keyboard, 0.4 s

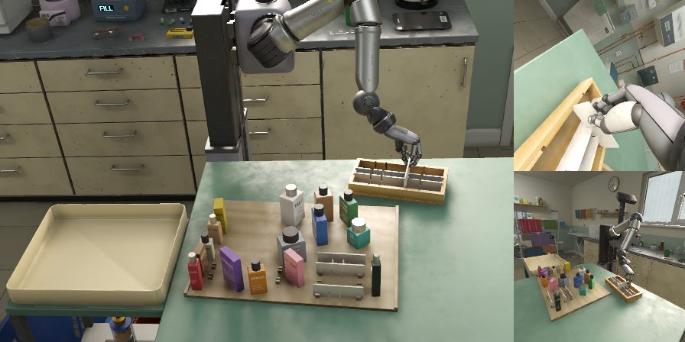R 320 1038 1493, 7 97 -23, 94 -14 -30, 0, tips 13 35 104, 19 44 105, 6 44 105, -9 37 47. Base. Camera 1102, -5 57 82, 100 8 0

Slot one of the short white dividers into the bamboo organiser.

> f12 j1
